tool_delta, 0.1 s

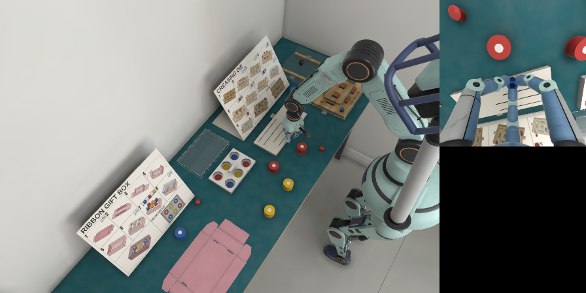R 210 1374 921, -1 100 0, -100 -1 -9, 14, tips 0 -14 145, 12 7 145, -14 8 145. Base. Camera 1443, -7 84 54, 100 8 0

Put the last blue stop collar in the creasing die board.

R451461499501499514486t500510495i488494493m514492492
